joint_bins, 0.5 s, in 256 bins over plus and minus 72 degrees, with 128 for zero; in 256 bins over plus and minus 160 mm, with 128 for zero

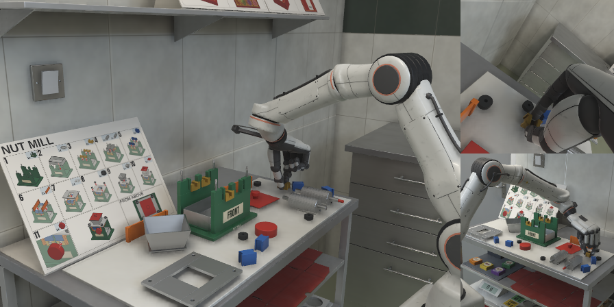R joints 4 28 88 -71 72 80, 704 -201 45, 3 -14 -99, 20 -97 15, 2, tips 22 50 176, 23 84 177, 9 62 100, -14 57 89, -30 56 81. Torso joints 408. Base. Camera -190 907 530, 69 -67 -27, -69 -72 2

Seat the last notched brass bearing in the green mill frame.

122 100 144 146 109 93 0 128 133 126 128 123 126 128 128 123 128 129 123 128 129 125 128 128 128 128
